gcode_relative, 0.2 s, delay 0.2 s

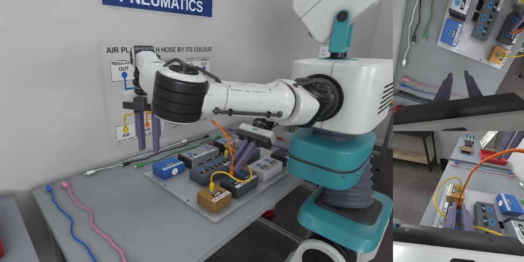R 262 201 79, 2 80 -61, 100 -1 2, 13. L 418 421 171, 1 0 -100, -89 -46 0, 36. Base. Camera -167 799 462, 67 -66 -33, -70 -71 1

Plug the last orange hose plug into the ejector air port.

T1 G91 G1 X-0.4 Y0.2 Z-3.3 A0.0 B0.0 C0.0 S0.0
